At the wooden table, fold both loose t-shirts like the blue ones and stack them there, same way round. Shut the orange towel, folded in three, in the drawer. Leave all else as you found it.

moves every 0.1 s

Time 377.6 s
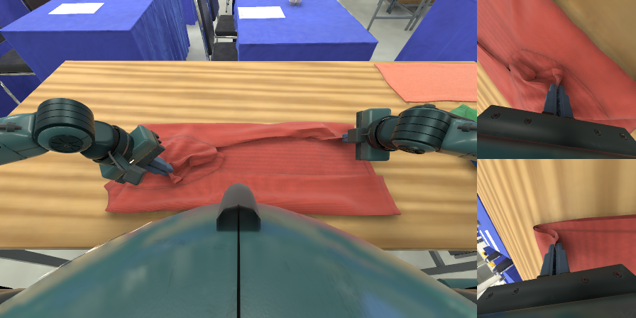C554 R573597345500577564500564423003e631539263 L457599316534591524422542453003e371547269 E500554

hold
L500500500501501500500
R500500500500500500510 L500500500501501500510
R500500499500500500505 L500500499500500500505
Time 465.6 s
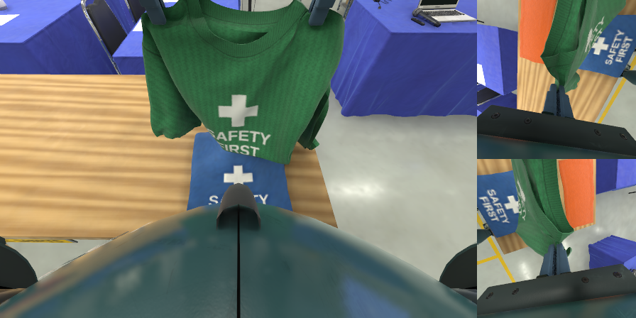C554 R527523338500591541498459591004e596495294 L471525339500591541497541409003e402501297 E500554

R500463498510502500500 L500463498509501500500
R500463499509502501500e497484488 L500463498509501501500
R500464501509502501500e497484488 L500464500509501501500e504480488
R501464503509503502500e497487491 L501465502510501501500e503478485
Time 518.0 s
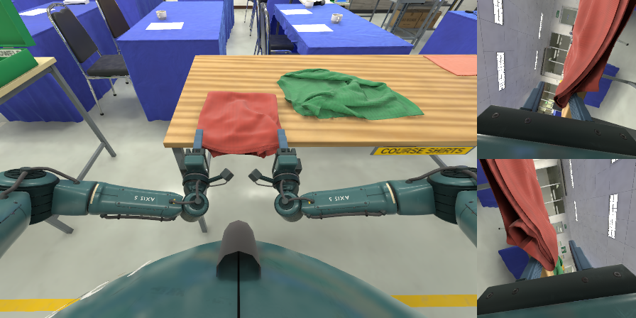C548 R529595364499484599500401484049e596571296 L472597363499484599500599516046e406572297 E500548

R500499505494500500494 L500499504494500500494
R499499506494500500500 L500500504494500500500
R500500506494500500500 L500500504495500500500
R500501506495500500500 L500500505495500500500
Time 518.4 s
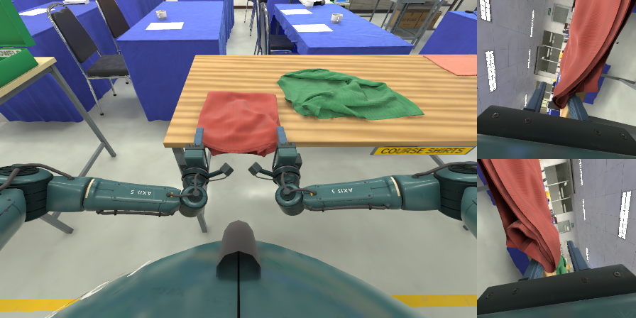C548 R529595367499494600500400494043e597568297 L472597365499494600499600506040e404571297 E500548

R500501504496500500500 L500500504496500500500
hold
hold
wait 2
R500500500500500500494 L500500500500500500494
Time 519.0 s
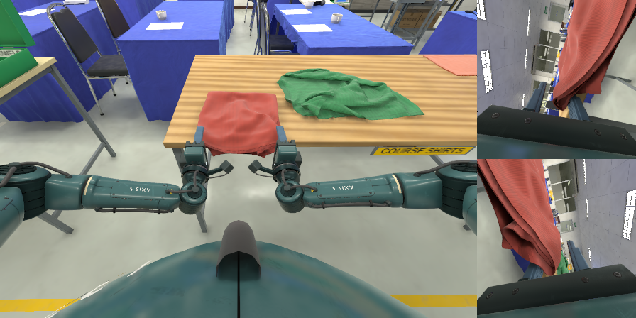C548 R529595368499497600500400497043e598568297 L472597366499496600499600504040e404570297 E500548

R500501500 L500501500
R500502500500500500490 L500502500500500500488
R500503500 L501503500
R500503500500500500494 L500503500500500500495
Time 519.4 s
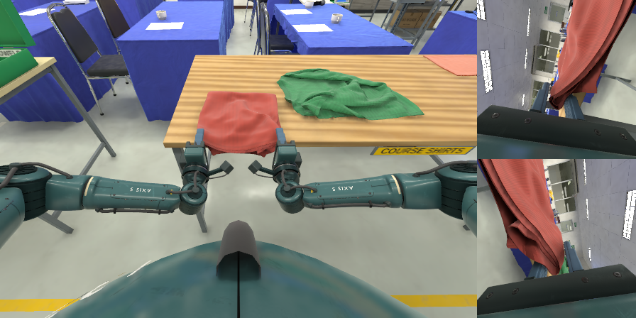C548 R529596368499497600500400497030e597568297 L472597366499496600499600504028e404570297 E500548

R500502500e498498502 L500502500
R500502500501500500494 L500502500500500500494
R500502500 L500502500
R500503500500500500494 L500502500500500499494
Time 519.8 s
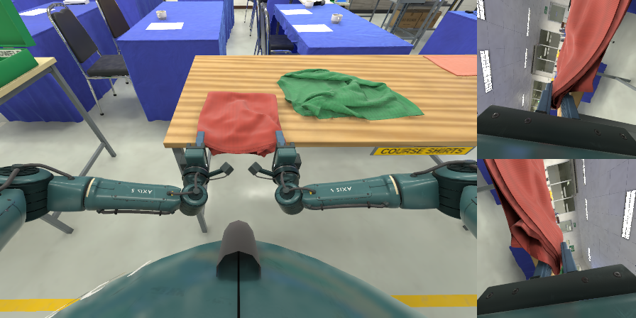C548 R529597368499496600500400496018e597568297 L472599366499496600499600504017e404571297 E500548

R500503500 L501502500
R500503500500500500496 L501502500500500500496
R500502500 L500502500
R500502500 L500502500
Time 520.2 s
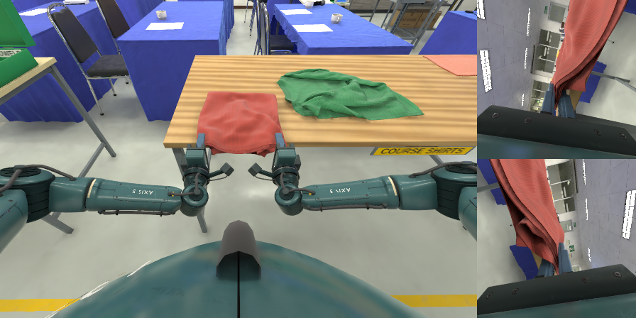C548 R529598368499496600500400496009e596569297 L472600366499496600500600504008e405571297 E500548

R500502500 L500503500
R500502500
L500501499
hold
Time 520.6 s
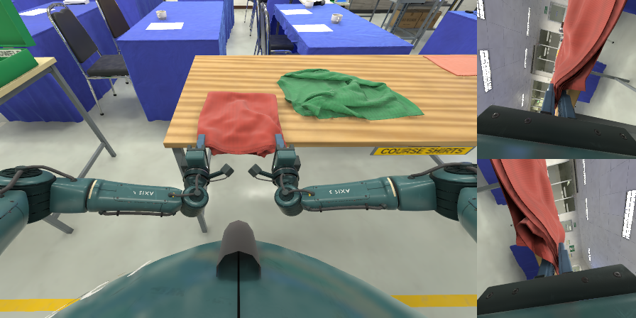C548 R529599368499496600500400496009e596569297 L472600365499496600500600504008e405572297 E500548

hold
hold
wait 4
R500491503497500500500 L500491503497500500500e497490504
R500482506494500500500 L500481506494500500500
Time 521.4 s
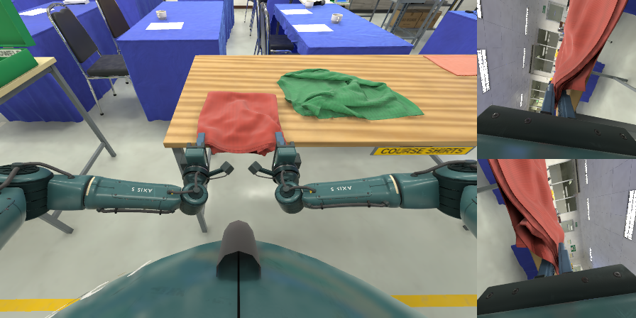C548 R529596369499499600500400499009e597568297 L472598366499499600500600501008e404570297 E500548

R500477507493500500500 L500477507493500500500
R500478507493500500500 L499478506493500500500
R500478506493500500500 L500477506493501500500
R501478506493500500500e505481504 L500477506493501500500
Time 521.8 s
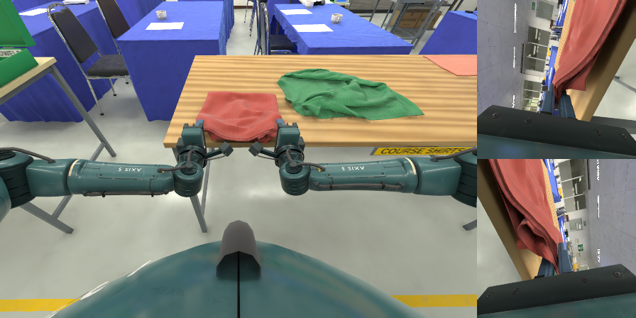C548 R529586371499510600500400510009e600561298 L472588369500510599500599490008e401563299 E500548

R501478506493500500500e504481504 L499478506493500500500
R500478506493500500500e502482504 L500478505493500500500
R500478506493500500500 L500477505493500500500
R501478506493501500500 L500478506493500500500
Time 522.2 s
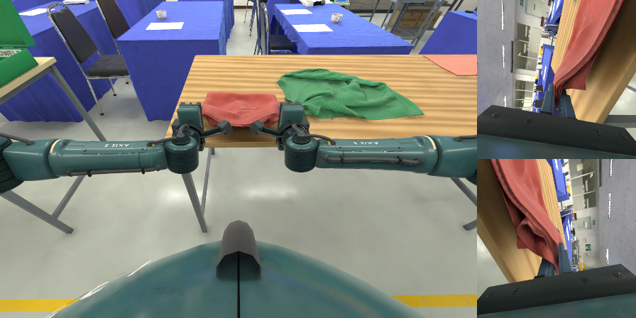C548 R529577374499519598500402519009e601553300 L472579371500519598500598481008e400556301 E500548

R501478506493501500500 L500478506493500500500e500480505
R500478506493500499500 L500478505493500500500
R500478506492500499500 L500478505492500500500
R501478506491500500500 L500478506491500500500
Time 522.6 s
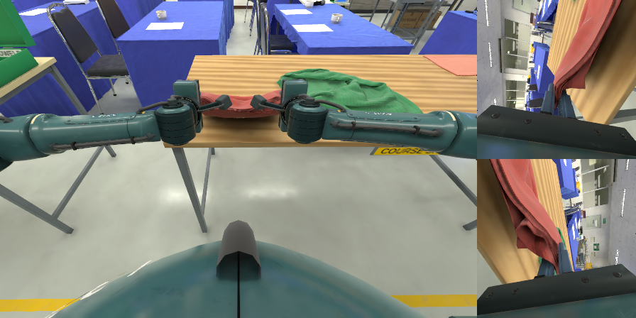C548 R529567377499532595500405532009e602545301 L472568375499532595500595468008e399548302 E500548

R501479507491500500500 L500477506491500500500
R501479507491500500500e498479503 L500478506491500500500
R500478507491500500500 L500479506491500500500
R500478507491500500500 L500478506491501499500
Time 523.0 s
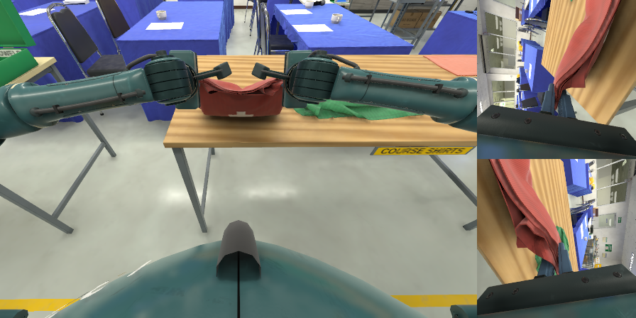C548 R529557380499544590500410544009e601537303 L472559377499545589500589455008e401540304 E500548

R500478506491500500500 L500478506492501499500
R500478506491500500500e498491502 L500478506492500500500e506480503
R500478506491500500500e493482503 L500478506491500500500
R501479506491501500500 L500477505491500500500
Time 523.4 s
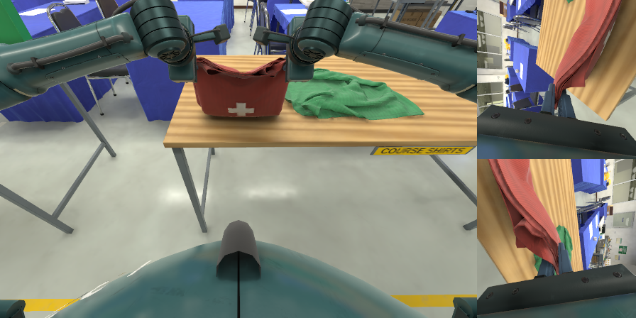C548 R529549382499555584500416555009e598530304 L472550380500555584500584445008e403532305 E500548

R500477504492501500500 L500478504491500500500
R500478504491500500500 L500478504491500500500
R500478503491500500500 L500477503491500500500
R500478502491500500500 L500477502492500500500
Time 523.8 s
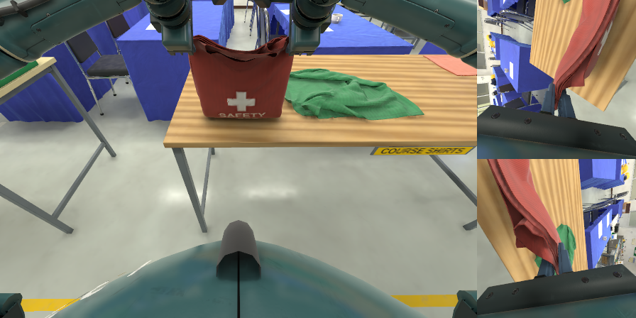C548 R529538384499567574500426567009e593523306 L472539382500567574501574433008e407525307 E500548

R500477501492500500500 L501477500492501500500
R501476501492500500500 L500477500491500500500
R501477499491500500500 L500477499491500500500
R500477498491500500500 L500477498492500500500
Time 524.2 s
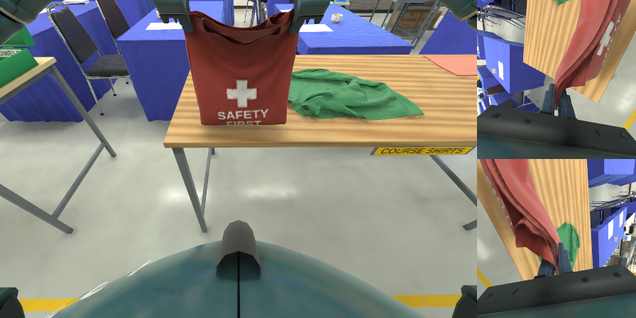C548 R530528384499576565500435576009e587516307 L472529382500576565500565424008e413518308 E500548

R500477498492501499500 L500477497492500500500
R500476497492501499500 L500476497491500500500
R500476495491500500500 L501476496491500500500
R500476495491500500500 L501476495492500500500
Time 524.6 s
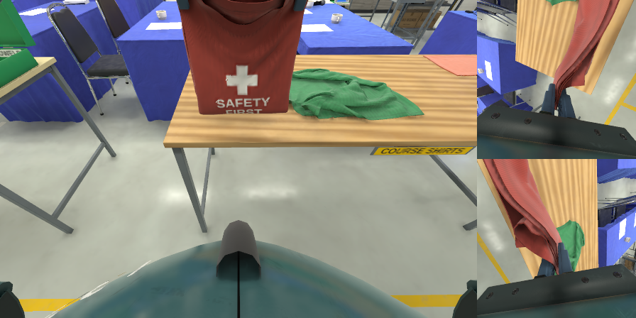C548 R530517382500584554499446584008e580509308 L472519380500584554501554416008e421511309 E500548

R500476494492500500500 L500477494492501500500
R500476493492500500500 L500477494492500500500
R500476493492500500500 L500476493491500500500
R500475492492500500500 L501476492491500500500
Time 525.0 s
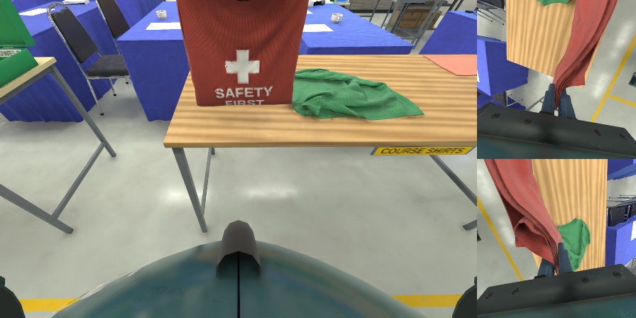C548 R530507379500590543499457590008e570501307 L471509378500591542501542409008e430503307 E500548

R500475491491501500500 L500476491492500500500
R500477491492501500500 L500478491493500500500
R499486494495500500500 L500486494495500500500
hold
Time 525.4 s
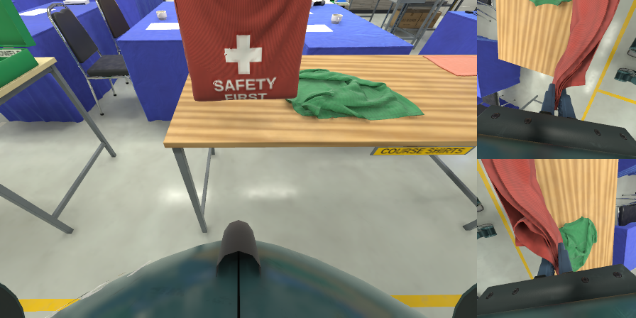C548 R529499376499594534499466594008e556494303 L472501375500594534501534406008e441495304 E500548

R501500501
hold
hold
hold
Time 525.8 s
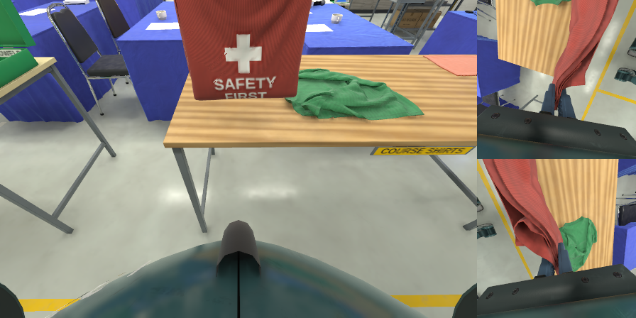C548 R530500376500594534499466594008e556494303 L472501375500594534501534406008e442495304 E500548

hold
hold
hold
hold
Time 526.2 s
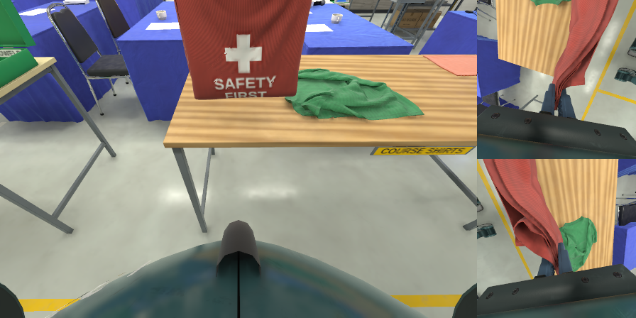C548 R530500376500594534499466594008e556494303 L472501375500594534501534406008e442495304 E500548

hold
hold
hold
hold
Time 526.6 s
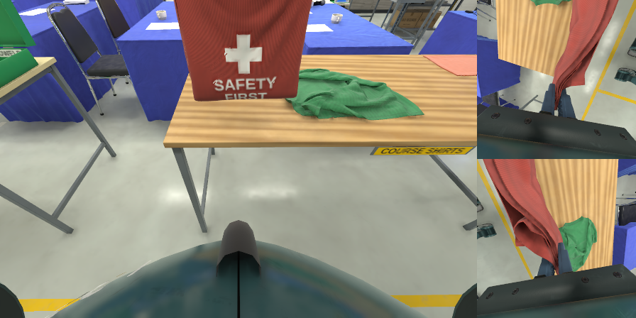C548 R530500376500594534499466594008e556494303 L472501375500594534501534406008e442495304 E500548

hold
hold
hold
hold
hold
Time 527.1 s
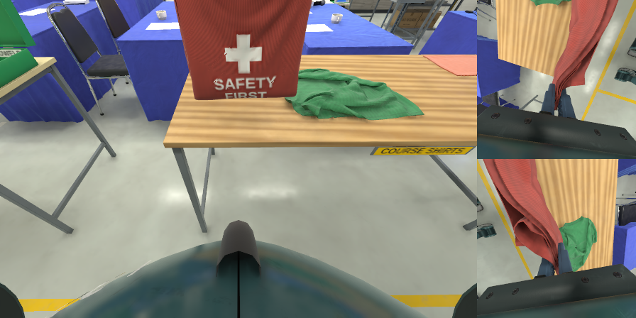C548 R530500376500594534499466594008e556494303 L472501375500594534501534406008e442495304 E500548

hold
B501499500
B501497500
B501496500
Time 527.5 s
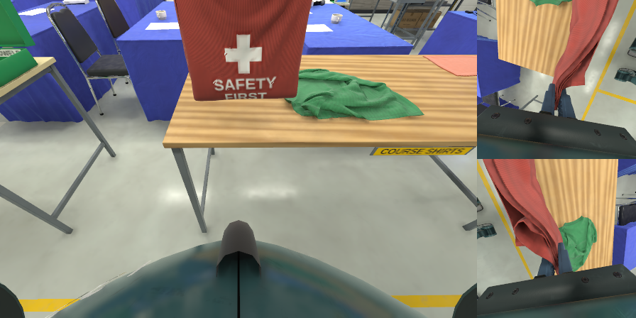C548 R530500376500594534499466594008e555494303 L472501375500594534501534406008e441495304 E500548

B501495500
B502494500
B502492500
B502491500
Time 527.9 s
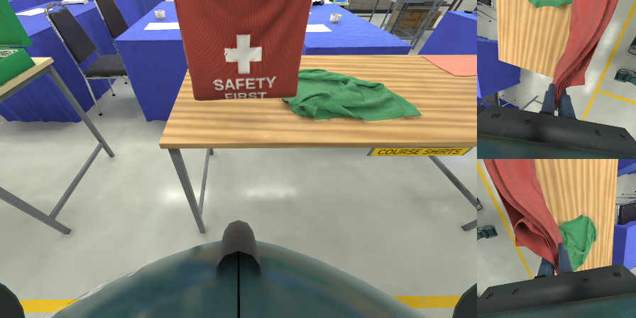C548 R530500376500594534499466594008e555494303 L472501375500594534501534406008e441495304 E500548

B502490500
B503489500
B503488500
B503487500
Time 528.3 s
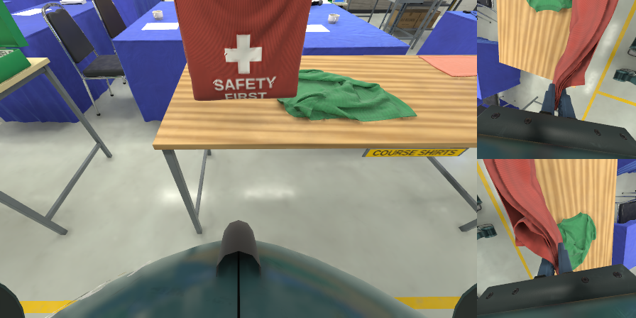C548 R530500376500594534499466594008e555494303 L472501375500594534501534406008e441495304 E500548

B503486500
B504485500
B504483500
B504482500
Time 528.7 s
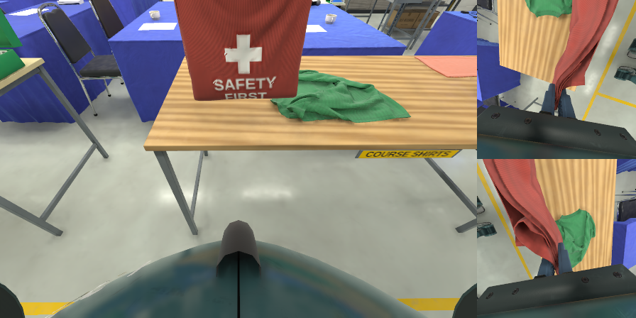C548 R530500376500594534499466594008e555494303 L472501375500594534501534406008e441495304 E500548

B505481500
B505480500
B505479500
B505478500
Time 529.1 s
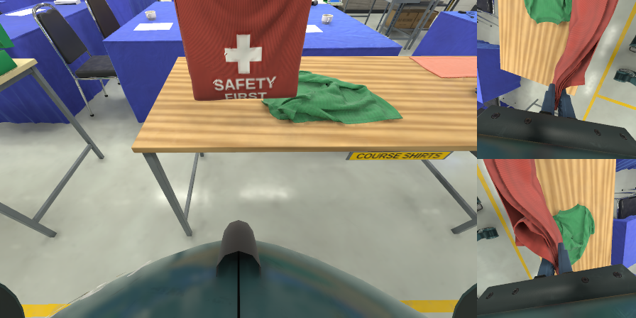C548 R530500376500594534499466594008e556494303 L472501375500594534501534406008e442495304 E500548

B506477500
B506477500
B506476500
B506474500
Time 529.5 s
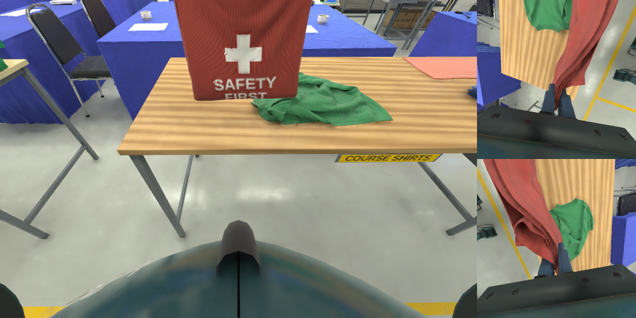C548 R530500376500594534499466594008e556494303 L472501375500594534501534406008e442495304 E500548

B507473500
B507472500
B507471500
B507471500
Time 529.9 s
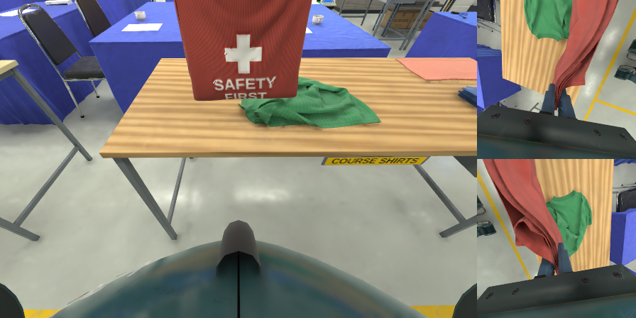C548 R530500376500594534499466594008e554494303 L472501375500594534501534406008e440495304 E500548

B507470500
B508469500
B508468500
B508468500
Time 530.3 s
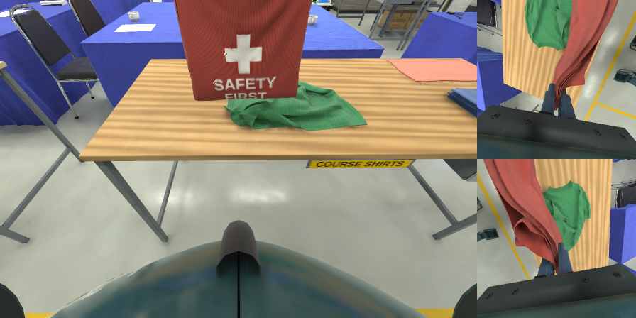C548 R530500376500594534499466594008e554494303 L472501375500594534501534406008e440495303 E500548

B508467500
B508466500
B508465500
B509465500
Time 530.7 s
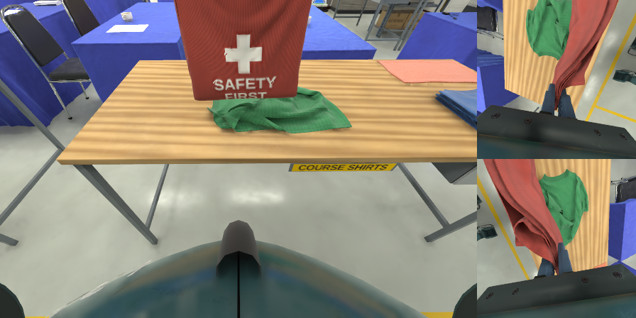C548 R530500376500594534499466594008e556494303 L472501375500594534501534406008e442495304 E500548

B509464500
B509464500
B509463500
B509463500
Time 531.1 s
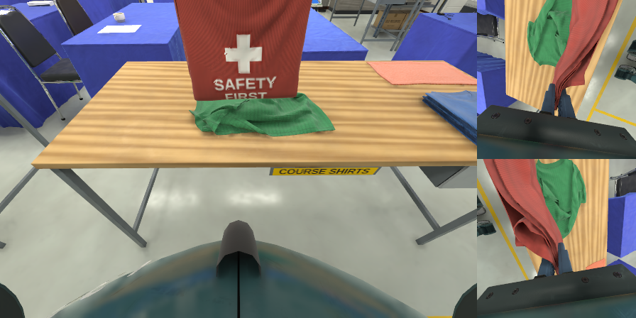C548 R530500376500594534499466594008e554494303 L472501375500594534501534406008e440495303 E500548

B509462500
B509462500
B510461500
B510461500
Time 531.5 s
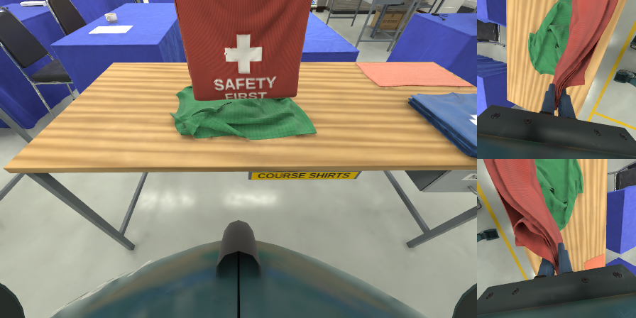C548 R530500376500594534499466594008e553494303 L472501375500594534501534406008e439495303 E500548

B510460500
B509460500
B509460500
B510460500
